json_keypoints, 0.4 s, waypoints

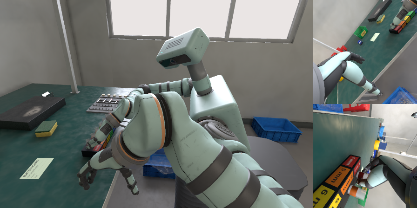R 584 170 47, 77 6 -64, -4 100 4, 11, tips 13 23 104, 13 56 105, 6 37 53. L 355 434 194, 0 0 -100, -100 0 0, 81, tips 13 10 103, 18 -89 104, 3 -90 105. Base. Camera 224 648 494, 17 -88 -44, -98 -19 1
{"right": {"points": [491.9, 162.9, 124.4, 584.5, 154.5, 46.9, 583.1, 185.2, 48.0], "thumb": [13.0, 23.2, 104.1], "index": [12.9, 55.7, 105.1], "middle": [5.6, 37.4, 52.8]}, "left": {"points": [355.4, 434.4, 313.5, 304.9, 434.3, 193.6, 405.5, 434.2, 193.5], "thumb": [12.7, 10.3, 103.3], "index": [17.8, -89.0, 104.3], "middle": [3.4, -89.5, 105.2]}, "base": [0.0, 0.0, 0.000]}

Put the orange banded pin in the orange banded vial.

{"right": {"points": [490.6, 163.3, 129.1, 583.1, 153.5, 51.5, 581.6, 186.9, 52.7], "thumb": [13.1, 21.4, 104.1], "index": [12.9, 57.2, 105.1], "middle": [5.6, 37.0, 59.1]}, "left": {"points": [354.9, 434.3, 313.7, 304.5, 434.2, 193.7, 405.1, 434.1, 193.6]}, "base": [0.9, 0.2, -0.001]}
